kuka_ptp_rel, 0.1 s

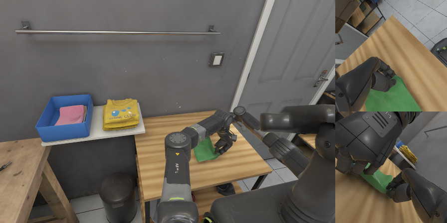R joints 68 27 -49 42 114 -79 -90, 618 -163 35, 9 41 -91, 1 91 41, 0, tips 14 38 124, 21 51 126, 3 49 125, -13 47 122, -28 49 109. L joints 87 -13 -87 51 87 -76 -26, 480 -161 34, -1 38 -92, 0 92 38, 0, tips 15 -37 124, 23 -52 126, 5 -51 126, -12 -47 122, -28 -49 109. Torso joints 236. Base. Camera -51 294 731, 78 -23 -58, -24 -97 6

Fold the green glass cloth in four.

R: PTP_REL {A1 0.02, A2 -0.10, A3 0.39, A4 -1.49, A5 0.29, A6 -0.83, A7 -1.17}
L: PTP_REL {A1 -0.14, A2 -1.84, A3 -0.04, A4 -2.88, A5 -0.06, A6 -0.16, A7 -1.04}
